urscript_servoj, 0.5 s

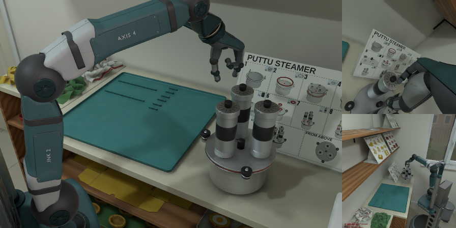R joints 0 0 80 62 0, 555 17 336, 0 0 -100, 100 1 0, 23, tips 15 20 124, 15 73 125, 7 43 73. Torso joints 474. Base. Camera 60 -690 781, 35 75 -56, 90 -43 -2
servoj([-0.0032, -0.0002, 1.4010, 1.0904, -0.0052])
rq_move(194)
set_thumb([0.015, 0.020, 0.124])
set_index([0.015, 0.073, 0.125])
set_middle([0.007, 0.043, 0.073])
set_torso([0.474])
set_base([0.000, 0.000, 0.0000])

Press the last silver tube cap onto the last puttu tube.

servoj([0.0012, -0.1452, 1.4787, 1.1641, -0.0089])
rq_move(197)
set_thumb([0.015, 0.021, 0.124])
set_middle([0.007, 0.043, 0.074])
set_base([0.000, 0.000, -0.0004])
